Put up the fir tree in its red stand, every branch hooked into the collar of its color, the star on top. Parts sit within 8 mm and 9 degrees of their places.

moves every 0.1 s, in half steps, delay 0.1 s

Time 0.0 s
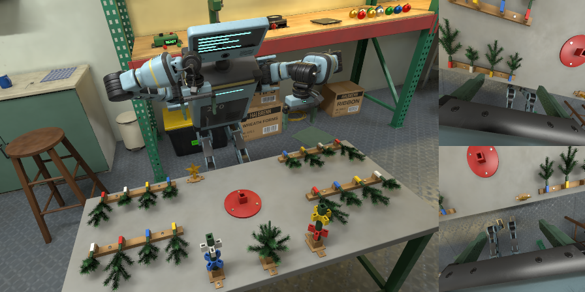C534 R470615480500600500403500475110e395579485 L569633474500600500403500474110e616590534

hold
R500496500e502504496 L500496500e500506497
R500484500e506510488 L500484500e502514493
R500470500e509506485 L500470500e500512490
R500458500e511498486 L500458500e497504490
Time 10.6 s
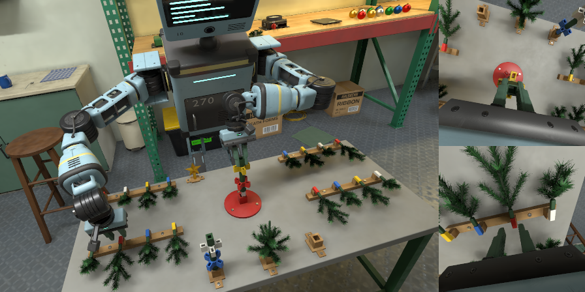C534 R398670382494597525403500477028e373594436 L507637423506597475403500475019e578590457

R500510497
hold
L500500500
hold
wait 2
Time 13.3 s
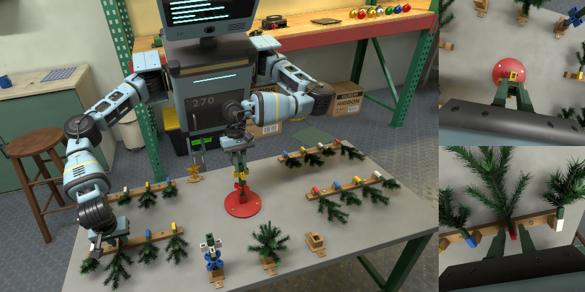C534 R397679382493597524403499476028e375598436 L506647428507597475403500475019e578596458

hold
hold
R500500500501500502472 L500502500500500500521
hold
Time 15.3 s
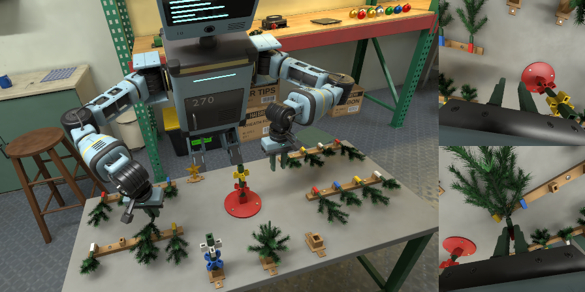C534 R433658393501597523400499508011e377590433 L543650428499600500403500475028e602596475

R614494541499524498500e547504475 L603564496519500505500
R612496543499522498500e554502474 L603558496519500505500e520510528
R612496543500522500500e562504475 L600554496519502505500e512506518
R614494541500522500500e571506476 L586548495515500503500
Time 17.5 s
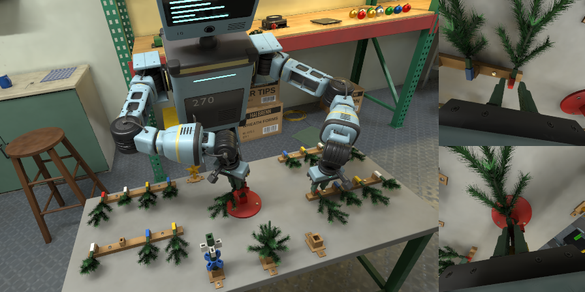C534 R500659419511598518415500552011e420596421 L578677427494597525403500476028e607604483

R501510502 L500506500
R500512500 L500506500
R500512500 L500508500
R500512500 L500508500
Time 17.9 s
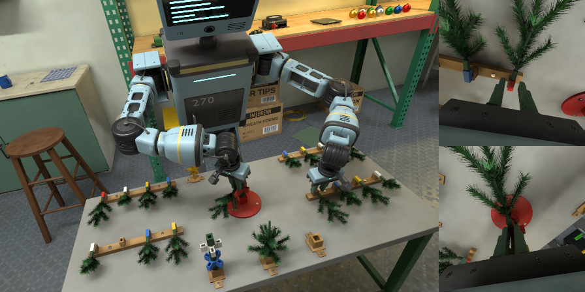C534 R501661419511598518415500552011e420597421 L578678427494597525403500476028e607605483

R500512500 L500508500
R500512500 L500506500
R500510500 L500506500
R501512502
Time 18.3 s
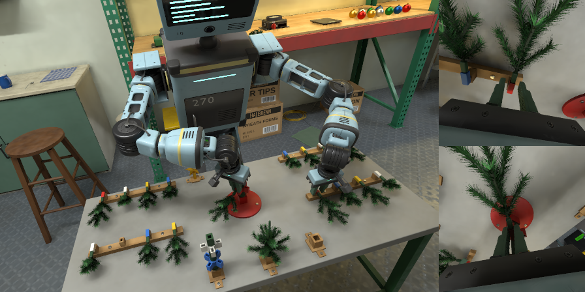C534 R501664419511598518415500552011e420598421 L578680427494597525403500476028e606606483

R501512502
R500500500
hold
hold
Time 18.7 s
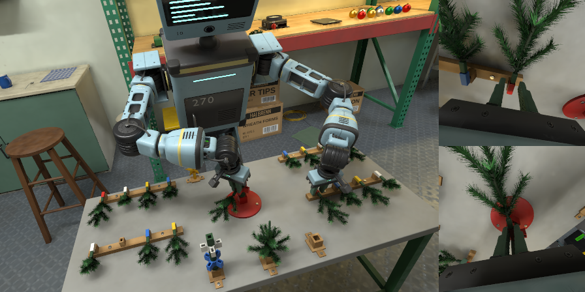C534 R501664419511598518415500552011e420599421 L578681427494597525403500476028e606606483

hold
R501500502
hold
R501502502499500498500
R501506502499502498500
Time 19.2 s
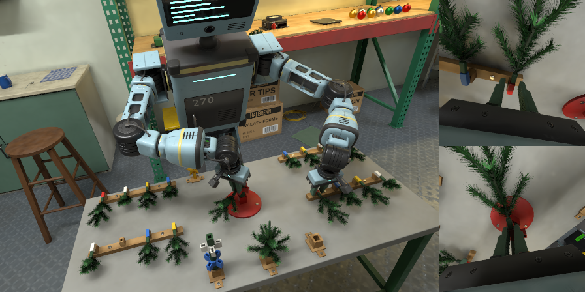C534 R501664419510598518415499552011e420599421 L578681427494597525403500476028e606606483

R503510503
R503512503
hold
hold
R503510503496500501500
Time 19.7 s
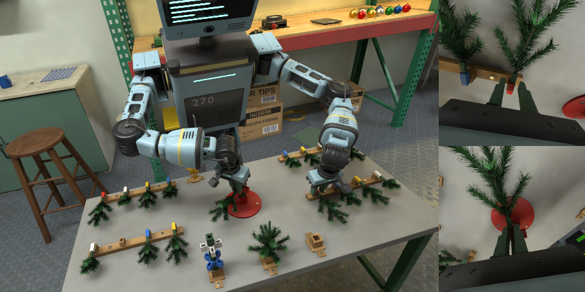C534 R501664419511598517415500552011e420599421 L578680427494597525403500476028e606606483

R504510505491500505500
hold
hold
hold
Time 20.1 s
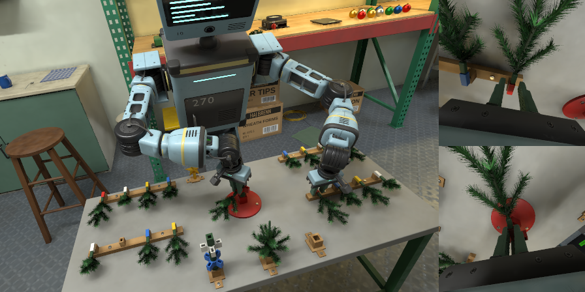C534 R501666419508599513415500552011e422598421 L578681427494597525403500476028e606606483

R500502503500502500519 L500500500500500500472
hold
R500500500
hold
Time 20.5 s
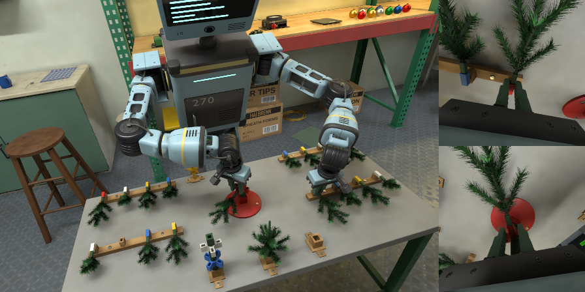C534 R501666420508599513415500553030e422599421 L578681427494597525403500476011e606606483

L500498500
R500492500 L500492500
R499482498 L500482500
R499470498 L500468500
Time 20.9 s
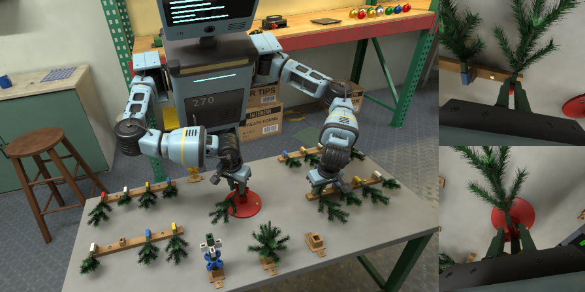C534 R501665420508599513415500553030e421598421 L578680427494597525403500476011e606606483

R493466498502498499500 L497460500500498500500
R470468498502496499500 L480454498500490500500
R440472500500494500500 L459456494499480498500
R409486505500488500500e414482505 L428470491499472498500
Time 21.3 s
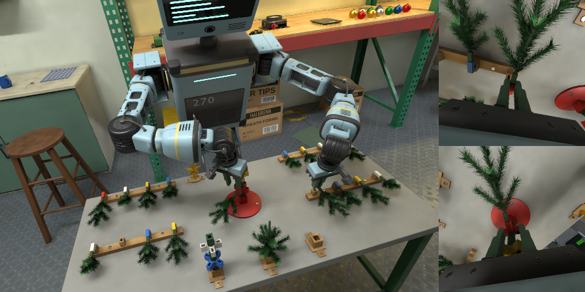C534 R497657419509599513414501551030e418595421 L575670427493597525405500470011e608603484

R385500508502482499500e392488516 L400488488499466498500
R375508511504480499500e385496527 L388496486500462497500
R372512514503480500500e385494537 L386494484500462497500
R375514517503480500500 L388486486499462498500
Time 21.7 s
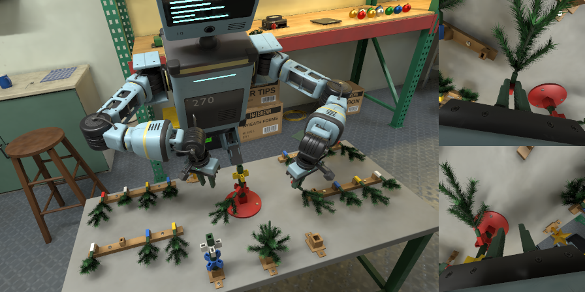C534 R471657422508598516408501540030e395593424 L553667424489597522416502446011e602604478

R377512517503480500500 L392476488499462498500e457498460
R376514519503480500500 L394470491499464498500
R376514519503480500500 L400466491500466497500
R376512519503480500500 L414470493500470497500
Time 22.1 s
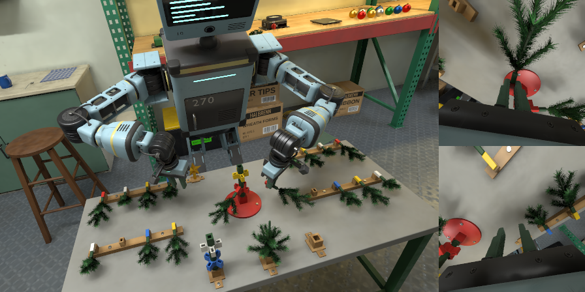C534 R444660426506598518403501525030e372591437 L529662422485597517434503425011e593604469

R377510520503480500500 L434476495499476498500
R376510521503480500500 L459492497500482500500
R376510521503480500500 L479504499500488500500
R377510520504480502500 L492506499500494500500
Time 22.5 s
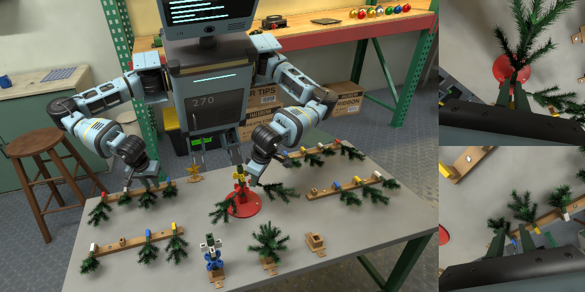C534 R416663431503598521401501510030e353589456 L517658421483597515447504415011e584604464

R376510519503478503500
R374512520501478502500
R376512519503480500500
R379516519503478500500 L500500500
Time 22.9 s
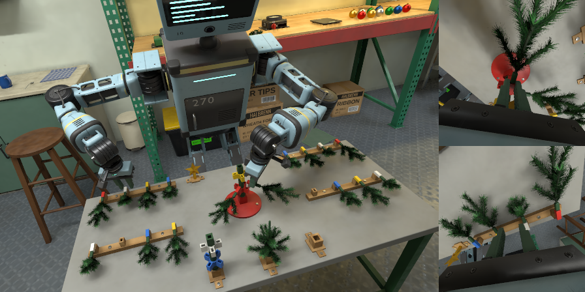C534 R388665437499597523400500494030e343584475 L516659421483597515449504414011e584605463

R383520518501478502500e486488558 Le501500502
R399528515501480502500e490496542
R424532508501484502500
R454530504
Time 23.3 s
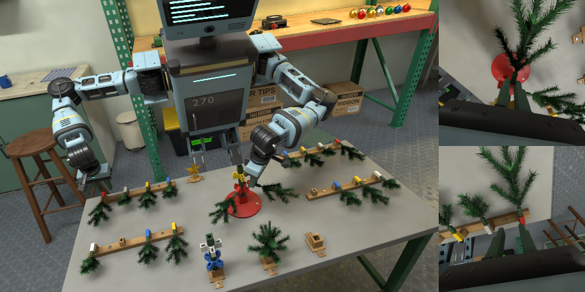C534 R364670441495597524402500479030e339581488 L516659421483597515449504414011e584605463

R480524501
R494514499
hold
hold
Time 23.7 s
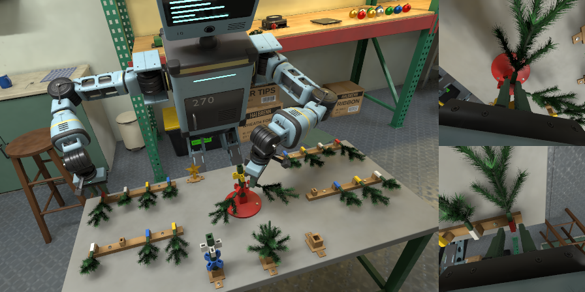C534 R360674441494597525403500477030e339581488 L516659421483597515449504414011e584605463

hold
R500502500 L498500501
R500504500500498500500 L495502504499500498500
R500506500 L492504506497500497500
R499508498 L492504506497500497500
R500508497 L492504506499500496500
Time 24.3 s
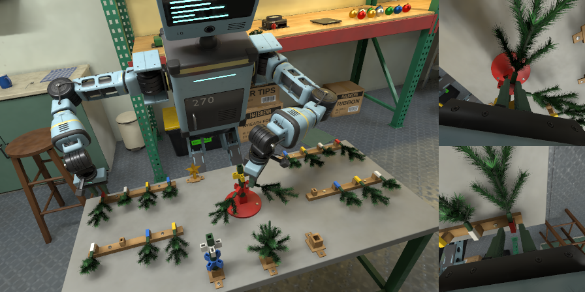C534 R360675441493597524403499476030e339581488 L515659421484598514449504414011e583605463

R502506499 L492504506499500496500
R502506499 L492502506497500497500
R500506497 L494504505
R500506497 L497508503499500498500
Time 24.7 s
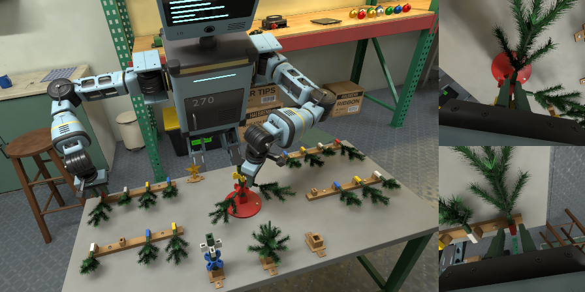C534 R360677441493597525403499476030e339582487 L514660423487598512449504414011e582605463

R500506500 L500512500
R500506500 L500512500e500498500
R500508500 L500512500
R498508501 L500510500
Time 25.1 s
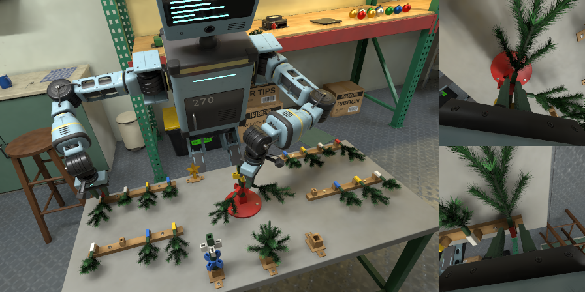C534 R360678441493597524403499476030e340582486 L513662423488599512449504414011e582605463

R498508501 L500512500
R500506500 L500512500
R500506500 L500512500
L500510500
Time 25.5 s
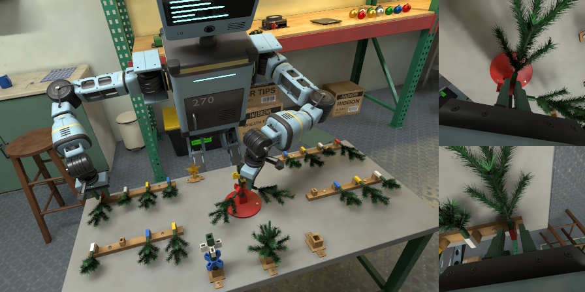C534 R360680441493597524403499476030e340582485 L513665423488599512449504414011e582606463

L500508500
hold
hold
R500500500500500500470 L500500500500500500519
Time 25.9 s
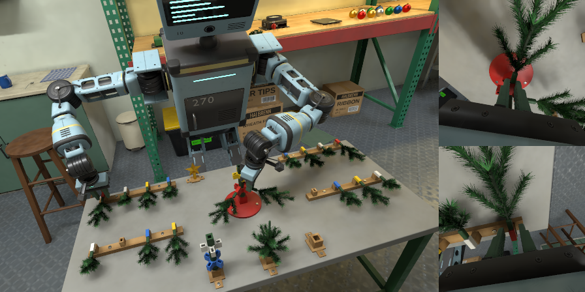C534 R360680441493597524403499476030e340582485 L513666424488599512449504414011e582607463

hold
hold
hold
R500498500 L500498500
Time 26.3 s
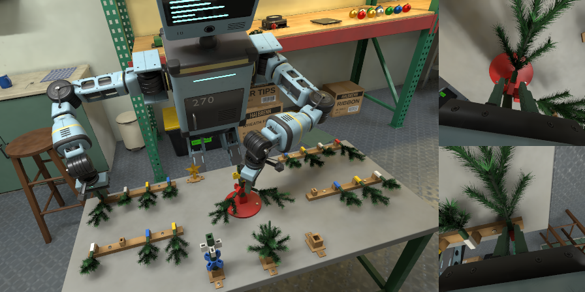C534 R360680441493597524403499476011e340582485 L513666424487598512449504414030e582607463

R500490500 L500492500
R500482500 L502482499
R500470500 L503472497
R503458497 L506466501
